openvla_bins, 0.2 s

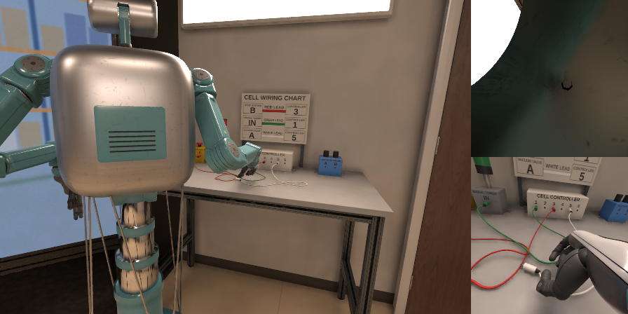R 42 97 1259, -44 73 52, 66 -13 74, 12, tips 17 28 106, 18 66 108, 7 44 74. L -567 191 900, 30 88 -38, 27 -46 -85, 96, tips 15 12 123, 21 -106 124, 4 -106 125. Base. Camera 1228, 3 -98 -20

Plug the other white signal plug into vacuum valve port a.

118 132 136 129 129 129 21 128 130 128 128 126 128 128 128 128 128 128 128 128 128 128 255 128 128 128 128 128 128 128 128 128 128 128 128
